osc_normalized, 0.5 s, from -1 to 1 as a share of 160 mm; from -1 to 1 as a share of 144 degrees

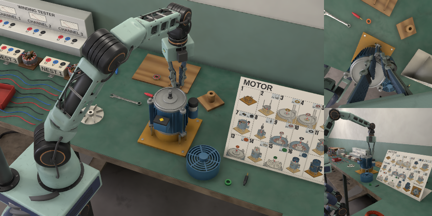R 512 -159 206, -1 0 -100, 76 -64 0, 16. Camera -557 -752 1358, 58 36 -73, 51 -86 -2

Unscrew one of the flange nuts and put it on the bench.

[-0.002, 0.008, 0.002, 0.000, -0.002, -0.442, 0.77]
